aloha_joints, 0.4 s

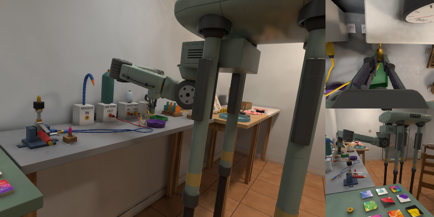R joints -17 102 89 100 87 81 94, 695 -311 53, 17 -12 -98, 3 -99 12, 14. Torso joints 620. Base. Camera -146 640 259, 61 -78 -14, -77 -63 9
[-0.301, 1.777, 1.551, 1.745, 1.522, 1.416, 1.642, 0.11, 0.620, 0.000, 0.000, 0.000]

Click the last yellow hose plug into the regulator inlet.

[-0.289, 1.774, 1.560, 1.691, 1.533, 1.411, 1.685, 0.00, 0.620, 0.000, 0.000, 0.000]
